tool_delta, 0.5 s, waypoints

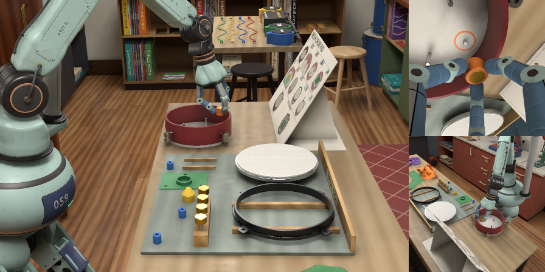R 33 594 1670, 26 96 -2, 96 -26 -8, 24, tips 0 -21 145, 17 9 145, -18 10 145. Base. Camera 1538, -1 38 93, 100 3 0

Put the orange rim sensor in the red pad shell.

R503482544495501498486t500506498i495497498m507496497
